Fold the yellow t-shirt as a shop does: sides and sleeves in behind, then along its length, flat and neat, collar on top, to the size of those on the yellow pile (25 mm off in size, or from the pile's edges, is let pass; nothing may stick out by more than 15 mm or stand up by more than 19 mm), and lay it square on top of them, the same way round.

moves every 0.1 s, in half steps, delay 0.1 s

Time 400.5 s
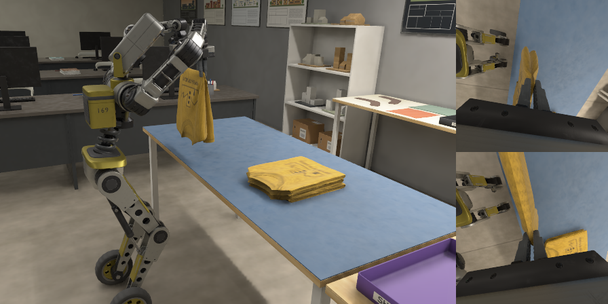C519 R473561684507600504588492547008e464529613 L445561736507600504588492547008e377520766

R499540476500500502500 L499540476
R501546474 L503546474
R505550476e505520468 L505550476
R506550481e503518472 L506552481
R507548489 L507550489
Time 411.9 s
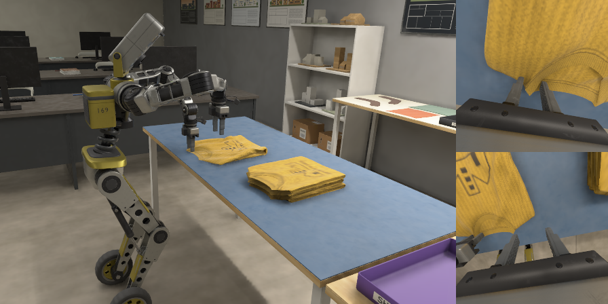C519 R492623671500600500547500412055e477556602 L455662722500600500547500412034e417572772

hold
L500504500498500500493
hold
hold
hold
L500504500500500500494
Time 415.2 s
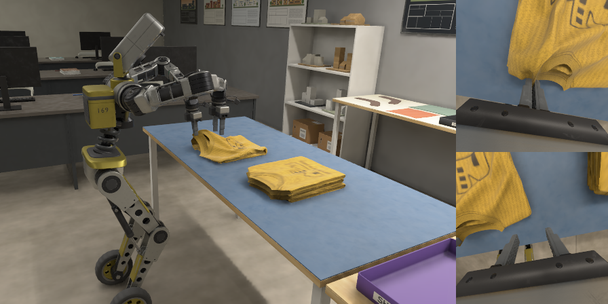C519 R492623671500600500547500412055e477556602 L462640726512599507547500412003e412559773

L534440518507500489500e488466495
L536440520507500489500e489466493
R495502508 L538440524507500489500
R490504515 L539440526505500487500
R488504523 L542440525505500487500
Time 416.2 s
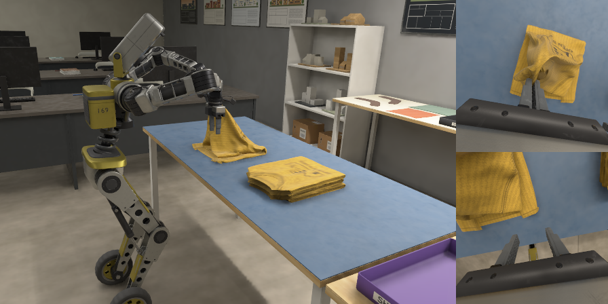C519 R487624679500600500548500412055e479554610 L483608739533593517547500412003e408546771

R475508544 L544458525507500491500
R475508544 L544458525505500490500
R475508542 L542462525505500490500
R475508542 L540466522505500492500
R476508540 L538470520505500492500
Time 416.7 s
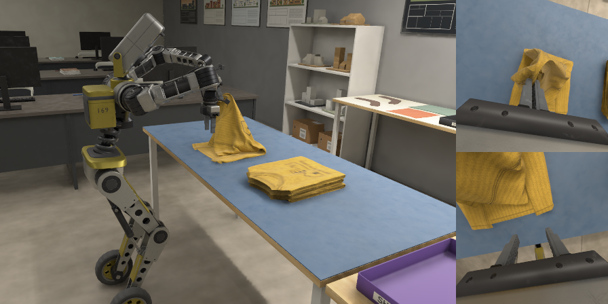C519 R480626691500600499547499412055e481553622 L495597746540589522547500412003e409545768

R478508536 L534472520503500492500
R482506532 L530476519503500494500
R485506531 L528478517503500494500
R485504525 L525482513503500494500
R488502519 L519486510
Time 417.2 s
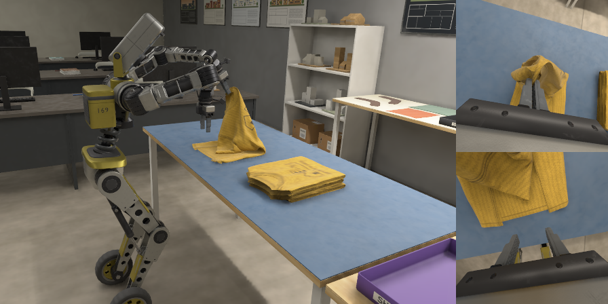C519 R475628701500600499547500412055e481553632 L504590751545586524547500412003e412545765

R493502511 L511492507
hold
hold
hold
hold
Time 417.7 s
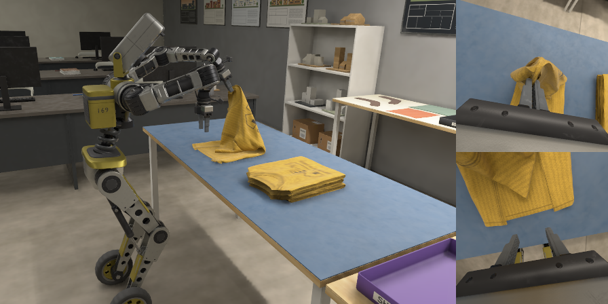C519 R473629703500600500547500412055e481553635 L506588752546585525547500412003e413546764

hold
hold
hold
hold
hold
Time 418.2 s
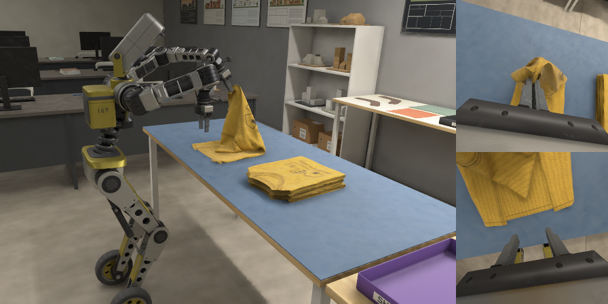C519 R473629703500600500548500412055e481553635 L506588752546585525547500412003e413546764

hold
hold
hold
hold
hold
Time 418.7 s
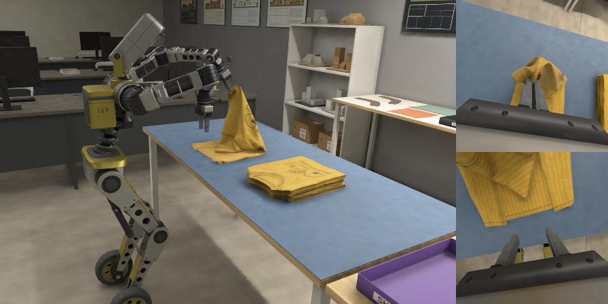C519 R473629703500600500547500412055e481553635 L506588752546585525547500412003e413546764

hold
hold
hold
hold
hold
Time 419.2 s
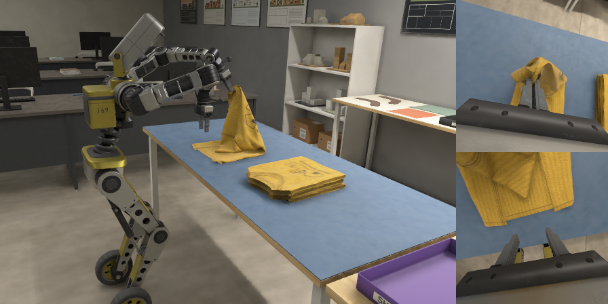C519 R473629703500600500547500412055e481553635 L506588752546585525547500412003e413546764

hold
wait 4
R497508506e497496508
R495516512
R494522517
R492528521
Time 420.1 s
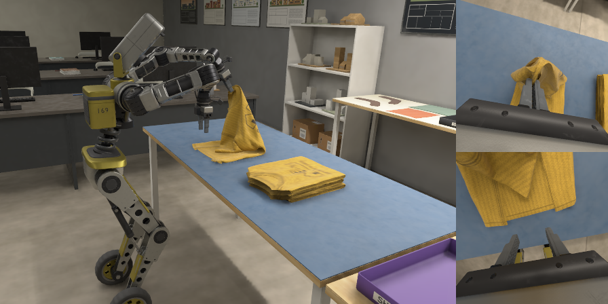C519 R473631705500600500548500412055e480553637 L506588752546585525547500412003e413546763

R489532525
R489534531
R488536535
R486538539
R485536543
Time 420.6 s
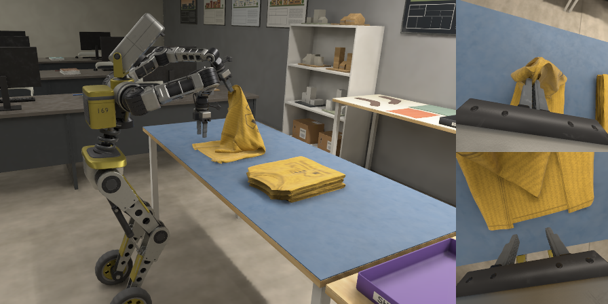C519 R470639712500600499548500412055e480558646 L506588752546585525548500412003e413546763

R485534547
R485532551
R484530553
R485528551
R485528547
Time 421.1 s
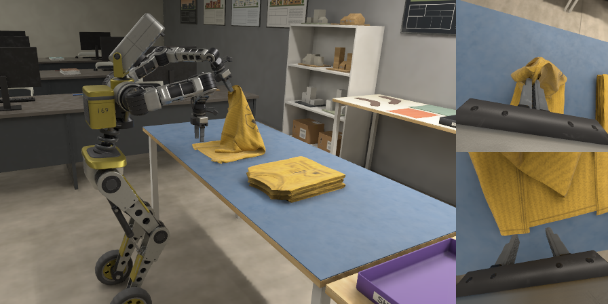C519 R466649725500600499547499412055e477566660 L506588752546585525548500412003e413546763

R485530543
R488532539
R493532525
R497530512
R498528504
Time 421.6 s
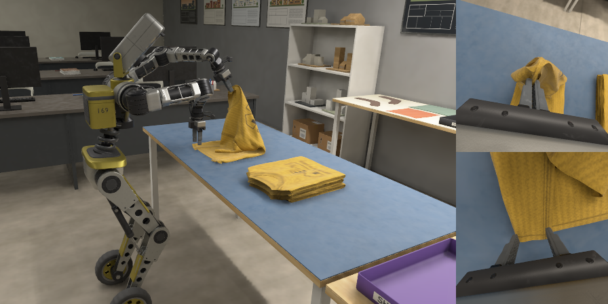C519 R462657736500600499547499412055e472573671 L506588753546585525548500412003e413546763

R498524502
R500514500
hold
hold
hold
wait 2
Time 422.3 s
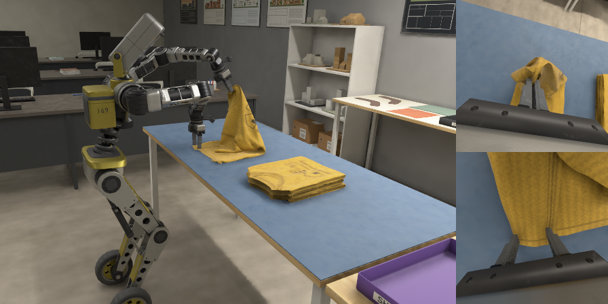C519 R462662736500600499547499412055e472576672 L506588752546585525547500412003e413546763

R500504500500500500492
hold
hold
hold
R500504500502500500494
hold
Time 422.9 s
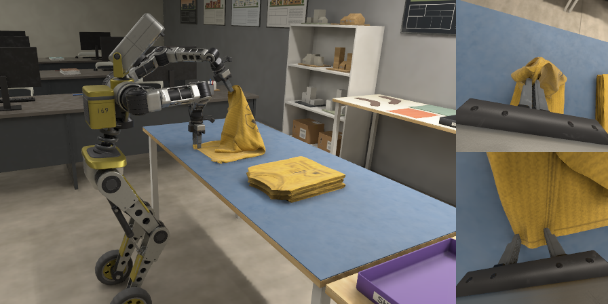C519 R462662737500600499547499412041e471576672 L506588752546585525547500412003e413546763

hold
hold
R500504498500500502494
hold
hold
hold
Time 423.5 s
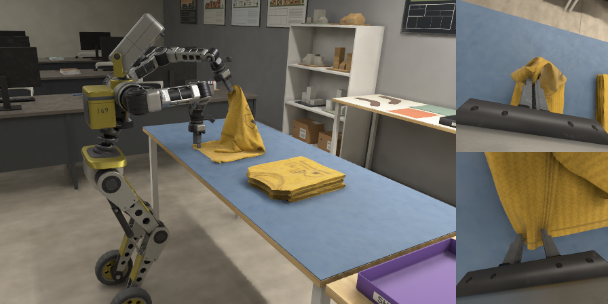C519 R462662736500600500547500412036e472576672 L506588752546585525547500412003e413546763

R500504500500500500494
hold
hold
hold
R500504500502500500493
hold
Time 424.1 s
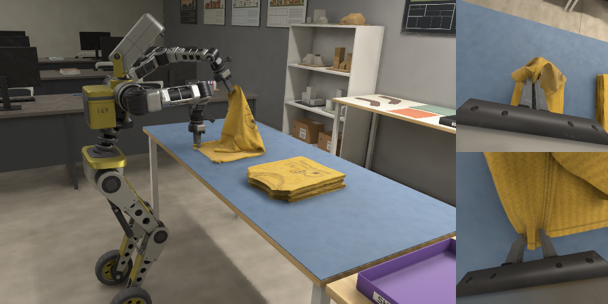C519 R462662736500600499547499412030e472576672 L506588752546585525547500412003e413546763

hold
hold
R498504500500500500494
hold
hold
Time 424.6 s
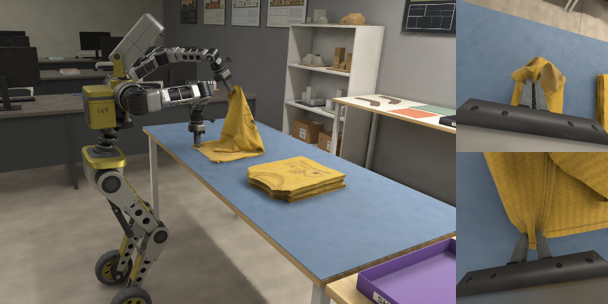C519 R462662736500600500547500412018e472576672 L506588752546585525547500412003e413546763

hold
R500504500500500502491
R500504500500500502491
R500506498500500500495
R500506498500500500495
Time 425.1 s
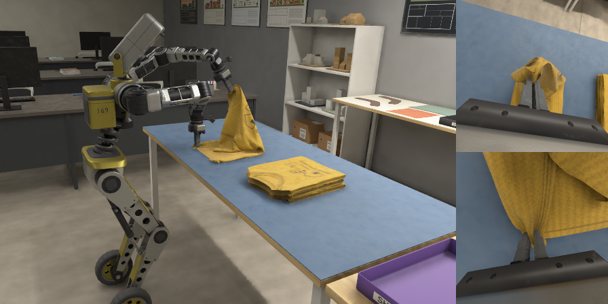C519 R462662737500600500547500412010e472576672 L506588752546585525547500412003e413546763

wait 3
R500506500500500500490
hold
hold
R505500490500498500500 L497500506502504500500
R510494483500494500500 L493498511504506502500
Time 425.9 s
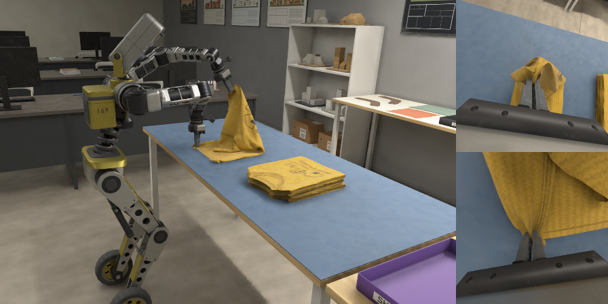C519 R462661736500600500548500412005e472576672 L506588752546585525547500412003e413546763

R514490477498492500500 L491498513504506502500
R515484475498492500500 L488498515504508502500
R517480474500492502500 L488498517504510504500
R519478472500490500500 L486496517504510504500
R519476470500488500500 L484496518504510504500
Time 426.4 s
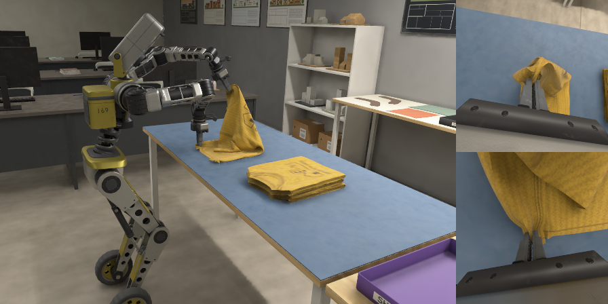C519 R466658730500600500554500416005e475573666 L503587757545586524540505409003e411545767

R521474468498486500500 L482496520505512507500e485492512
R522472466498486500500 L482496522505512507500
R522470466500484500500 L482496522505512507500
R524466466500482500500 L479496524505514507500
R524464464500482500500 L477494524507516507500
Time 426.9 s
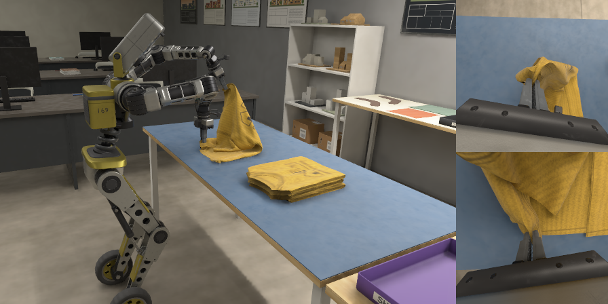C519 R472650721500600500565500424005e479568656 L498586762543587523529511405003e407544771

R526462465500480498500e506468458 L475494524507516507500
R526458465500478498500e504468460 L475494524505516507500
R526454465500478496500e505474454 L475494526507518507500
R528452463503476494500 L473492525507520507500
R528450463503474494500 L471490525507520507500
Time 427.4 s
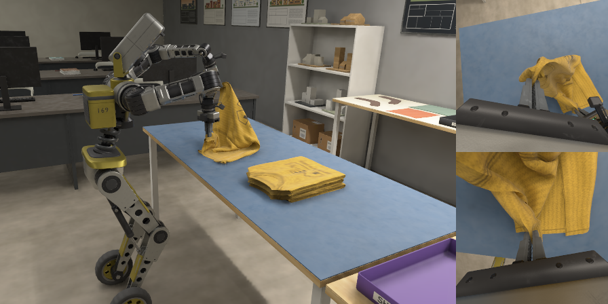C519 R479638711503600501579499438005e482560644 L492585769541588522512519403003e401544776

R526448463501474494500 L471490525507520509500
R526446463501474492500 L469490525509522509500
R528444463501474492500 L467490525509522509500
R526442461501474492500 L465488524507522509500
R524440460501474492500 L465488522507522509500
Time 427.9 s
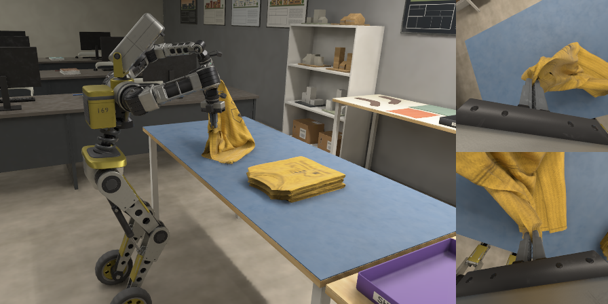C519 R487623701509600505591494459005e481554629 L483582776538590521491526404003e394544781

R524438460501474490500 L463486522507522509500
R523436458499474490500 L463484522509524507500
R521436458499476492500e483480450 L463484522509524507500
R521434458499476492500e481480452 L463482522509522507500
R521434458499476490500 L462482520507522507500
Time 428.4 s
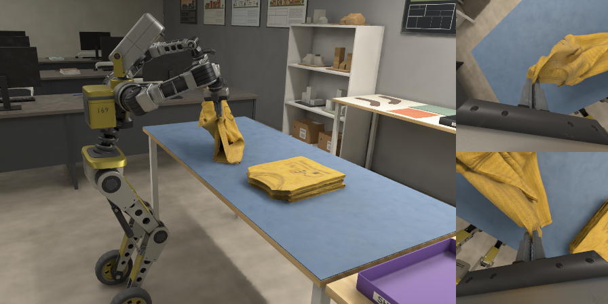C519 R493606690516598508597486482005e478549614 L473578782536591520468532411003e385544786

R521432458499476490500 L462482520508522505500
R519432458499478490500 L464480520510524505500
R518432460499478490500 L464476518510524505500
R518432460499478488500 L462476516510522505500
R516430461499480488500 L462476518510522505500
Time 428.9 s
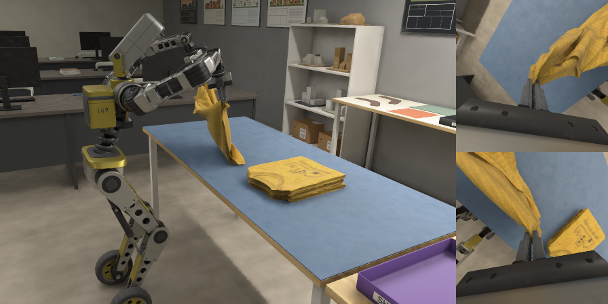C519 R499587678523597512597476504005e473547602 L463572787536591519448537423003e377545789

R514430463499480488500 L464474518508522505500
R514432465499482490500e480486478 L464474514508520505500
R514432465499484490500 L464472512508518505500
R514434467499484490500 L465472510508518505500
R511436471499486490500 L467472511506516503500e474494499
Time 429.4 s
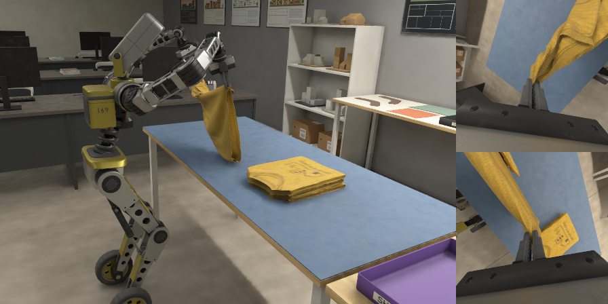C519 R502568668530594517592466520005e468544595 L453565791536591519433539437003e369545791

R509436473499488490500 L467474509506514503500
R507436475499488490500 L465474504506512503500
R505438474499490490500 L468474503504510502500
R505442474499492490500 L470474501504508502500
R503444476499492490500 L470474501504508502500
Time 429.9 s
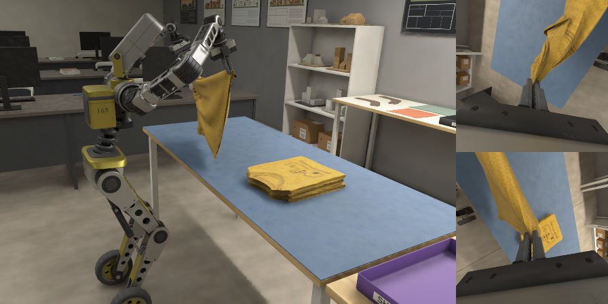C519 R504551661537591520586459530005e465542593 L444558793536591519425540447003e362544791

R502444478499492490500e484480498 L470474499504508500500
R500446480499492492500 L472476499504506500500
R500450482499494492500 L472478497504506500500
R500454482501494492500 L476478497
R500458484501494494500 L476478497502504498500
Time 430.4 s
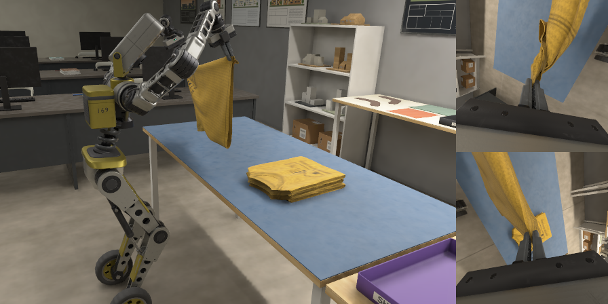C519 R505537655542588523580452536005e462537593 L436552792537591520422542454003e358543791

R499460486499496494500 L478480496502504498500
R499462488499496494500 L480484496502504500500
R499466488501496494500 L482484498502502500500
R499470488 L482484496502502500500
R499474490500498496500 L486488497502502500500
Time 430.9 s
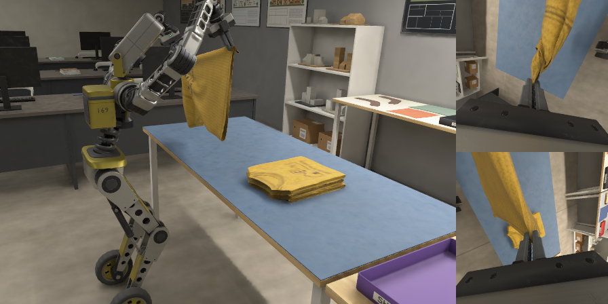C519 R504527651545586525576448540005e460534595 L431546791538590520421543457003e355543791

L492494499
R500496498
hold
hold
hold
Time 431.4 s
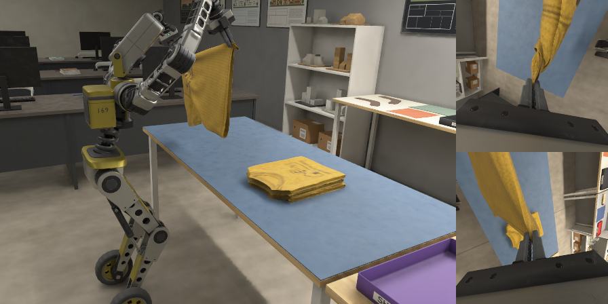C519 R504524651546585525575447540005e459533595 L429545791538590521421543457003e354543790

hold
hold
hold
hold
hold
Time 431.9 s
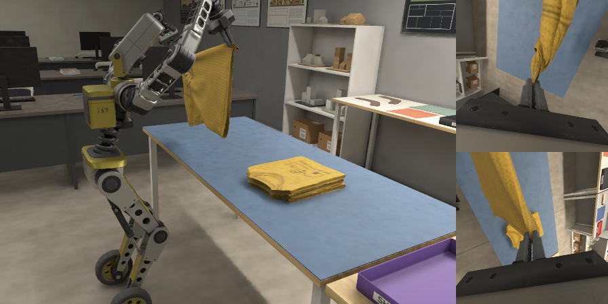C519 R504524651546585525575447540005e459533595 L429545791538590521421543457003e354543790

hold
hold
hold
hold
hold
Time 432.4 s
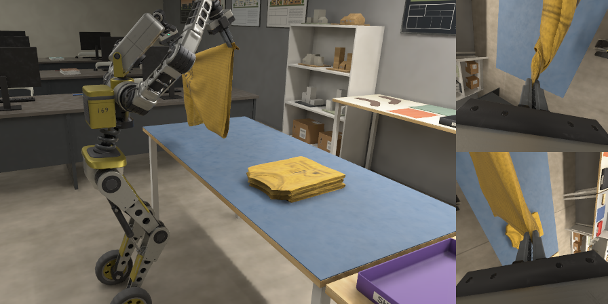C519 R504524651546585525575447540005e459533595 L429545791538590521421543457003e354543790

hold
hold
hold
hold
hold
hold
